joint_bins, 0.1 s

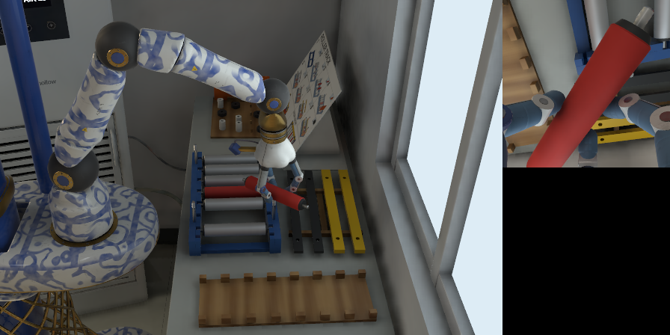R joints 13 19 16 100 -5 58 -47, 522 -1 186, 7 2 -100, 62 78 5, 34, tips 0 -30 146, 18 13 145, -19 13 144. Torso joints 493. Base. Camera 442 -1184 1071, 1 82 -57, 100 -1 0

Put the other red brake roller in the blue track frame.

126 118 133 138 130 128 122 35 128 128 128 128 128 128 128 128 128 128 128 128 128
